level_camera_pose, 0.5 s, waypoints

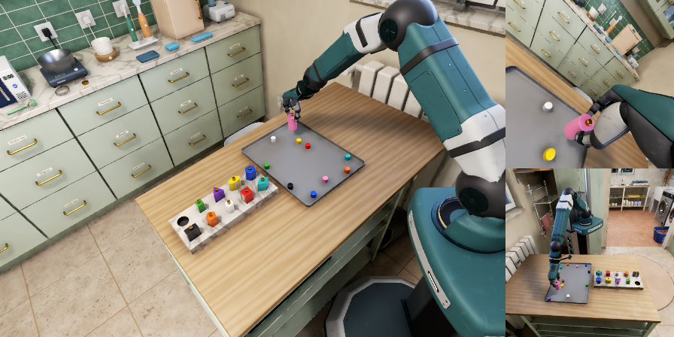R 89 683 929, 4 100 2, -51 0 86, 19, tips 15 22 125, 15 69 126, 6 44 68. Base. Camera 1550, -6 72 70, 100 9 0
R522671482504600502449500586019t500500500i500500500m500500500 B500500500

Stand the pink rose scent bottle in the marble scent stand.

R497661456503600502431500573005t500506499i501494499m500500498
